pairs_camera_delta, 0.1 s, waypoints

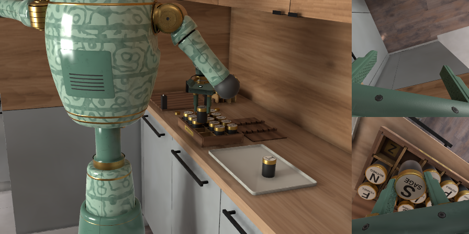R 115 -33 1895, 0 96 29, -89 -13 43, 47. L -533 -333 2078, -1 95 30, -98 -7 19, 110. Base. Camera 674, 1 -95 -30

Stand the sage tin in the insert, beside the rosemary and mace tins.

R: position x=+0 y=+23 z=+5 rotation rx=+0.2 ry=+0.0 rz=+0.1 grip=-7 | L: position x=+0 y=+0 z=-1 | base forward=+0 left=+0 turn_left=+0.0
